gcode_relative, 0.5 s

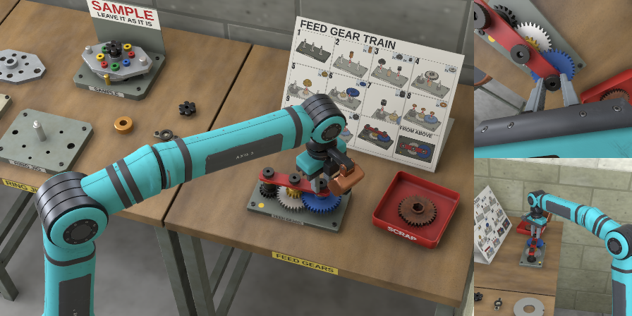R 559 -476 100, 1 0 -100, 85 -53 1, 27. Camera -524 -809 1565, 57 29 -77, 36 -93 -8

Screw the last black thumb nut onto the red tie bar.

G91 G1 X0.2 Y0.3 Z-0.3 A0.1 B0.2 C-60.2 S22.7
